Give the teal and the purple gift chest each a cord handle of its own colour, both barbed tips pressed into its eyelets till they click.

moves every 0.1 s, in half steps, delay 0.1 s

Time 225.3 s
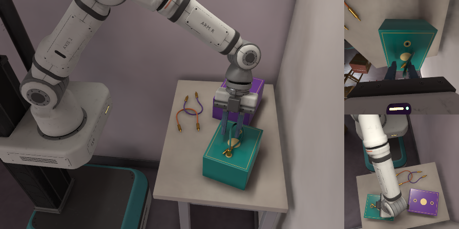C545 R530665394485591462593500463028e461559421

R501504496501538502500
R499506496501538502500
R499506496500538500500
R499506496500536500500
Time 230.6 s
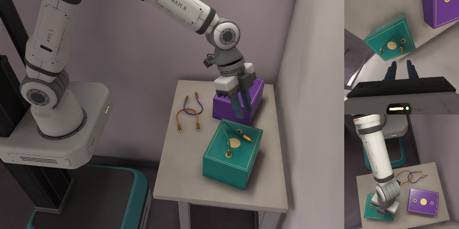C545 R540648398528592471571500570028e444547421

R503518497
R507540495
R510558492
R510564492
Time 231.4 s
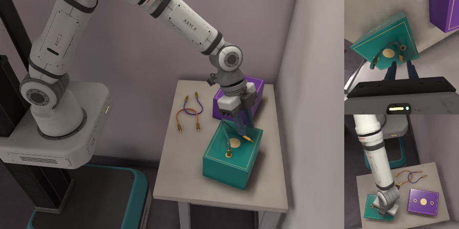C545 R543665396528591471571500570028e454553420

R500522500
R500516500
R500508500
hold
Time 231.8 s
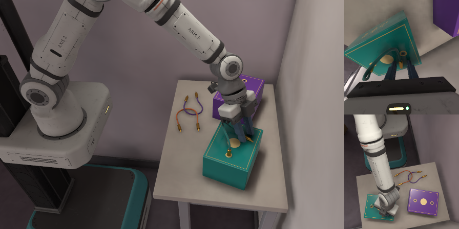C545 R543671396528591471571500570028e457556420

hold
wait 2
R500502500500500500472
hold
hold
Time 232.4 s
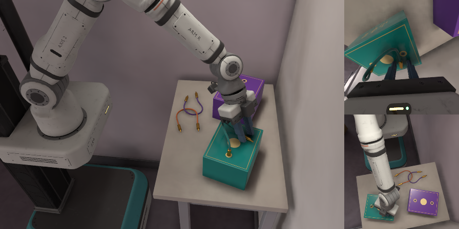C545 R543671396528591471571500570024e457556420

hold
hold
hold
R500500500498494505500
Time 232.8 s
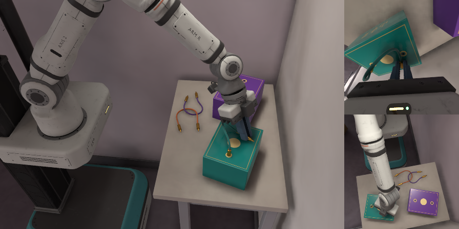C545 R543671396529591471571500570009e457556420

R500498500496488512500
R500494500494482519500
R498490501491480524500
R498488501491476529500
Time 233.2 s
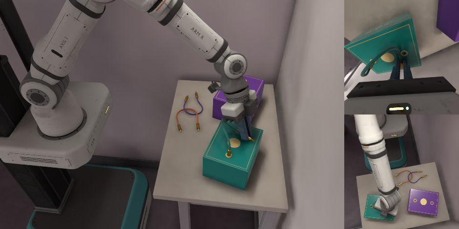C545 R543670396522593470564509576009e458557420

R500488500492474530500
R500486500493474530500
R500486500493474530500
R500488500493474530500
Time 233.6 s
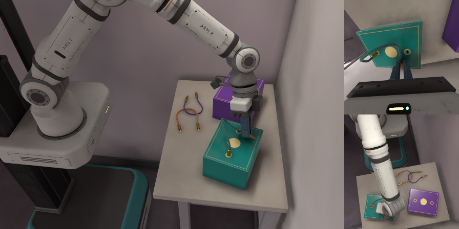C545 R543667396508594468545525585009e461559421

R500488500494474532500
R497490503494476532500
R496490506494476532500
R496492508493474530500
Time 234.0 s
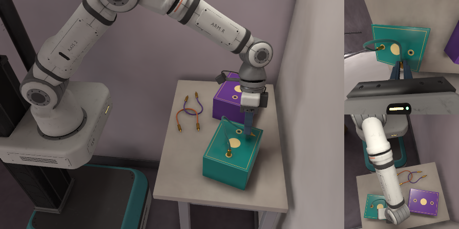C545 R543665396494593464523537590009e466563422

R496490508493474530500
R496492508494474532500
R496492508494474532500
R496492506494474532500
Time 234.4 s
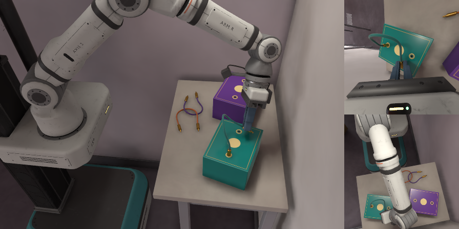C545 R542663398481589458497542590009e470568424

R494490506493476530500
R494492508493476530500
R495492510494474532500
R494492508494474532500
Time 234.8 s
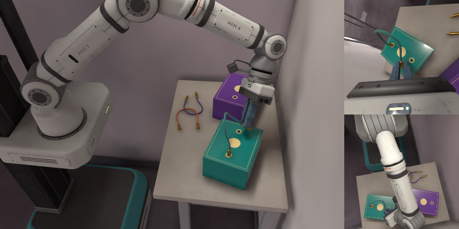C545 R541662399471581450471543586009e474573427

R494490508494474532500
R496492508493474530500
R496492506494476532500
R496492506494476532500
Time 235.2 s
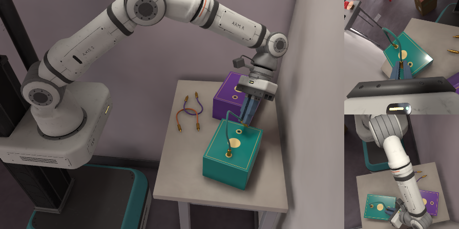C545 R541660401464572440447537576009e478577431

R494492508494474532500
R494492508493474530500
R496494508493474530500
R498498505494476532500
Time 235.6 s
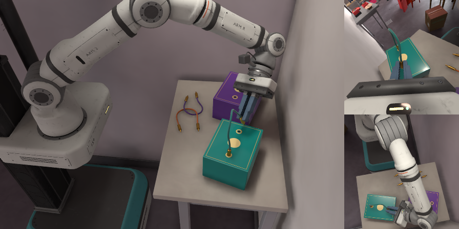C545 R540658403461560431428526564009e480581434

R497504503494476532500
R498508501494476532500
R500508500493474530500
R500508500495478527500
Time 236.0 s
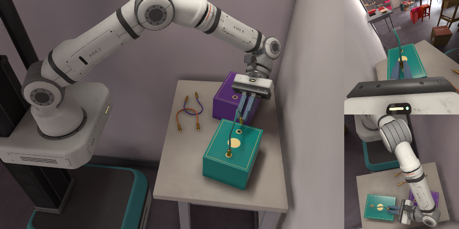C545 R539659403461549422414510549009e482585438

R500506500495482523500
R500502500496490514500
hold
hold
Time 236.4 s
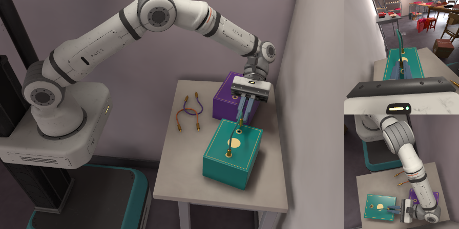C545 R539660403464541416408500539009e483587440

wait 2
R496510499
R496520499
R496524499
R497522499
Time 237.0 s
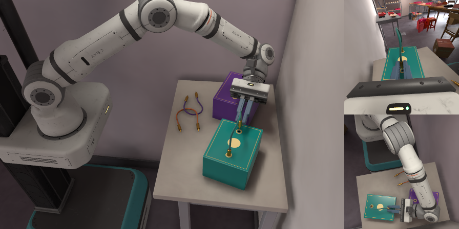C545 R539663403464541416408500539009e483588440

R497518499
R499516498
hold
hold
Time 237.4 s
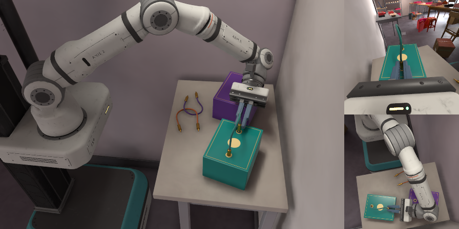C545 R539666403464541416408500539009e484590440

hold
R497510499504500499500
R499516498
R499522496504500499500
R499526496506500498500
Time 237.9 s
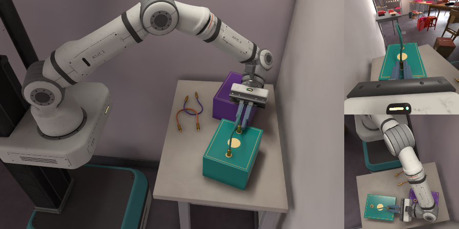C545 R539667403465542416408500539009e484590440

R499528496
R498528494
hold
hold
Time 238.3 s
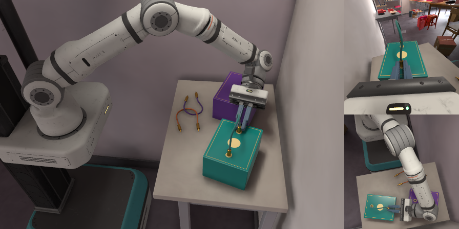C545 R539669403465543417408501539009e485591440

R495520491506500500500
hold
hold
R497508497501500502500
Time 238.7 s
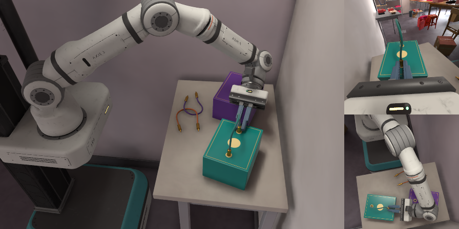C545 R539669403465543417408501539009e484591440

R500498500497500503500
R500496500
hold
hold
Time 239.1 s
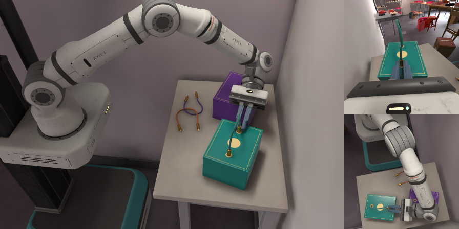C545 R539669403465541416408500539009e485591440

R498498501500500500510
R498500501
hold
R501500502500500500516
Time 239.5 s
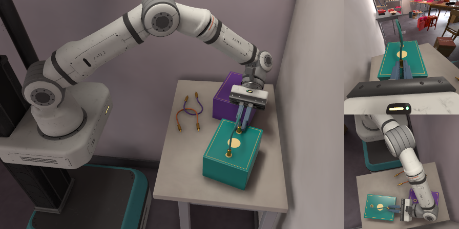C545 R539669403465542416408500539012e484591440

R503494509506500498500
R507486519513498495500
R504476537525496491500
R499474551535496490500
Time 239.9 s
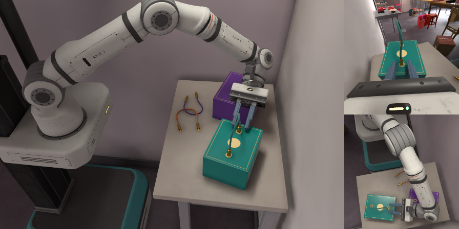C545 R540668405466546418408500538028e484589441

R482482563538496489500
R464494567538496489500
R452504570538496489500
R448506569540496488500
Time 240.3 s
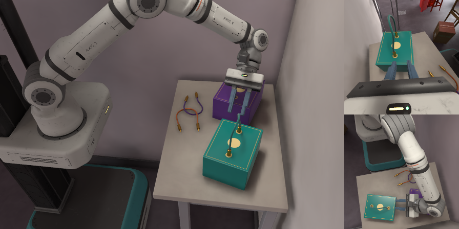C545 R536665417472567431406497535028e475576442

R447510567540496488500
R448508569540494488500
R448508569541494490500
R448508569541496490500
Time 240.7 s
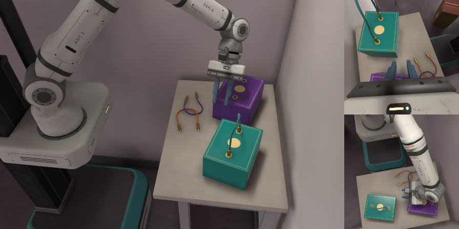C545 R526667431481585451405496530028e463563442

R447510567541496490500
R447512567538496489500
R449512566539496491500
R450512568541496490500
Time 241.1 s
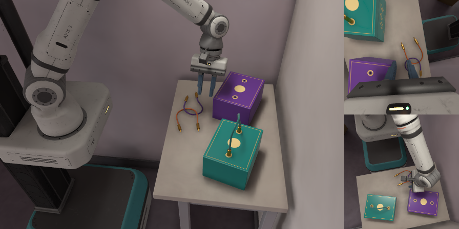C545 R515669445489597477403495526028e452553440

R451512568541496490500
R451514566541496490500
R456522562542496492500
R461530554542498492500
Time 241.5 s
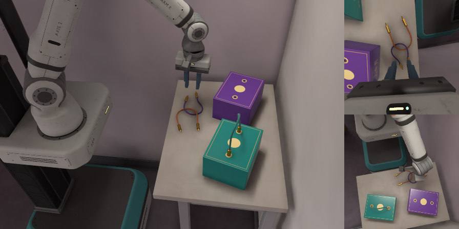C545 R504671459496600504402496522028e443547438

R474544536537502489500
R487556517532506489500
R496550506528508488500
R500534500523508488500
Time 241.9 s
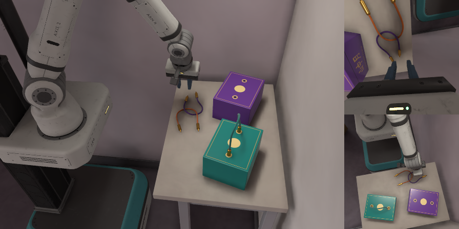C545 R498680467504595530402497521028e444548437

R500514500514506491500
hold
hold
hold
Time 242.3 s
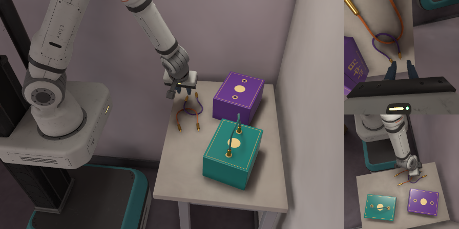C545 R499684467510591539403500526028e448550435

R500500500
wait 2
R503512501
R506526500
R508538499
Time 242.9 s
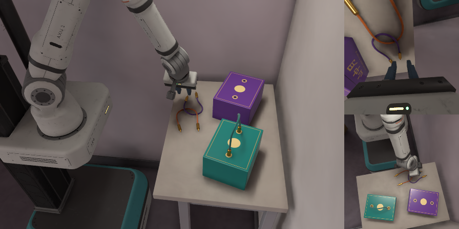C545 R499686467510591539403500525028e448550435

R506540498502500499500
R504532499
R502522499
R500516500
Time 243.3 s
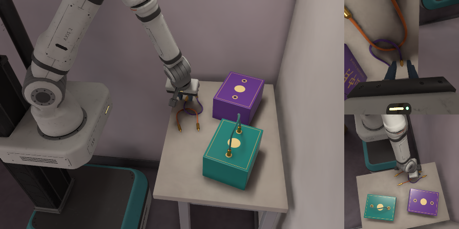C545 R500693466510591540403500525028e455555436

R500514500
R500510500
hold
hold
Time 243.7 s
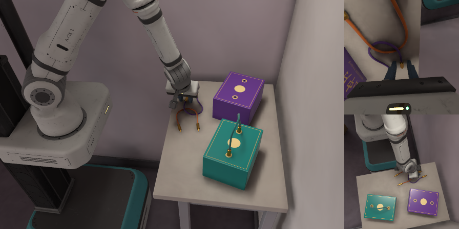C545 R500695467511591540403500525028e457556436

hold
hold
R500504500498500501472
R500500500
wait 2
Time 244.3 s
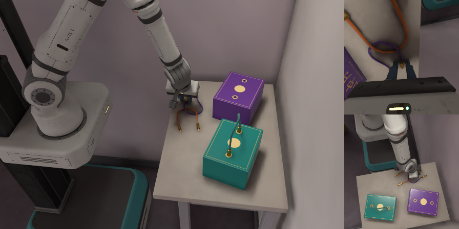C545 R500695466510591540403500525017e457556437

hold
hold
R503484501
R504466501499496498500
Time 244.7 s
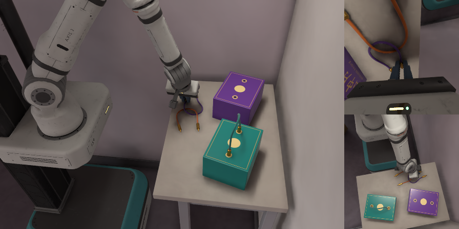C545 R500695466510591540403500525009e457556437

R509434501495490493500
R508414499492484488500
R508404499487476486500
R504412499482472485500
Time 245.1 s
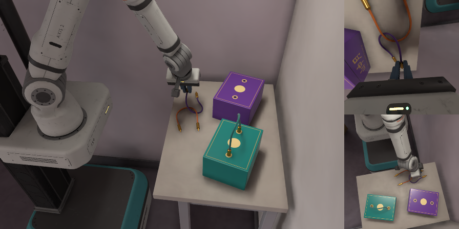C545 R502681467513592537402507517009e447549435

R502430499476470487500
R497444499475470488500
R495452498473470490500
R492450496473470490500
